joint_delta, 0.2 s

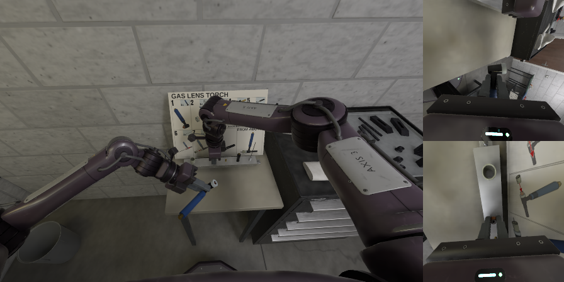R joints 86 5 -111 59 -69 7 -124, 560 -37 35, 0 0 -100, 100 0 0, 13. L joints 41 46 -55 110 -64 7 -48, 386 5 117, -14 -76 -64, -3 -64 77, 13. Torso joints 803. Base. Camera 135 -3 651, 66 -4 -75, -6 -100 0

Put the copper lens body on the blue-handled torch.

R510509507518493501503487 L500500500500500500501488 B500500500
